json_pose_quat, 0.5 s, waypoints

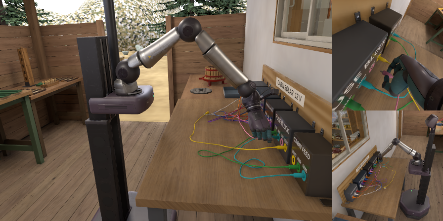R 687 -135 860, 29 11 -95, 6 -99 -9, 2, tips 19 34 107, 18 57 108, 7 45 63, -10 43 55, -22 42 51. Base. Camera 435 -1075 1309, -17 93 -32, 99 16 -5
{"arm": {"position": [0.687, -0.135, 0.860], "rotation": [0.051, -0.987, -0.021, -0.150], "gripper": 0.002, "thumb": [0.019, 0.034, 0.107], "index": [0.018, 0.057, 0.108], "middle": [0.007, 0.045, 0.063], "ring": [-0.010, 0.043, 0.055], "little": [-0.022, 0.042, 0.051]}, "base": [0.000, 0.000, 0.000]}

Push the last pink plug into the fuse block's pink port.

{"arm": {"position": [0.718, -0.135, 0.845], "rotation": [0.051, -0.988, -0.028, -0.146], "gripper": 0.000, "thumb": [0.019, 0.041, 0.104], "index": [0.020, 0.049, 0.103], "middle": [0.007, 0.045, 0.062], "little": [-0.021, 0.041, 0.051]}}
